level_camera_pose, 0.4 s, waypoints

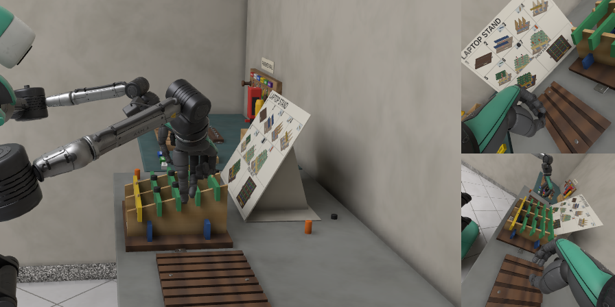R -74 372 1228, 0 100 0, 8 0 100, 22, tips 15 28 124, 24 65 126, 6 65 125, -10 40 66, -21 39 60. L -147 453 1826, 1 100 -1, -100 1 7, 7, tips 14 -35 124, 25 -55 126, 6 -57 125, -10 -40 62, -21 -40 55. Base. Camera 531, 1 23 97, 100 -3 0
R482593557500600500508500600022t500500500i500500500m500500500r500500500l500500500 L463613707501600499400501507007t500500500i500500500m500500500r500500500l500500500 B500500500

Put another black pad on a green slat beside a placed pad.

Ri499501500r500500499 L470599679500600499410501543000t501489496i498507497m500506497r500500497l500500497
